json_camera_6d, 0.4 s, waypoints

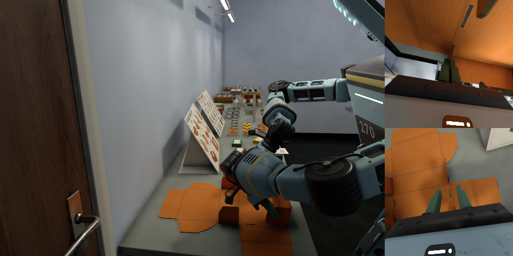R 225 171 1076, -55 78 29, 12 -27 95, 36. L 263 272 853, 64 76 14, 13 -28 95, 2. Base. Camera 552, -4 -96 -27
{"right": {"position": [0.225, 0.171, 1.076], "rotation": [-0.829, -0.557, -0.050, 0.125, -0.272, 0.954], "gripper": 0.036}, "left": {"position": [0.263, 0.272, 0.853], "rotation": [-0.759, 0.589, 0.277, 0.128, -0.283, 0.951], "gripper": 0.002}, "base": [0.000, 0.000, 0.000]}

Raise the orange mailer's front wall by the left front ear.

{"right": {"position": [0.230, 0.191, 1.081], "rotation": [-0.829, -0.557, -0.050, 0.125, -0.271, 0.954], "gripper": 0.036}, "left": {"position": [0.253, 0.283, 0.859], "rotation": [-0.597, 0.746, 0.296, 0.128, -0.276, 0.952], "gripper": 0.000}, "base": [0.000, 0.000, 0.000]}
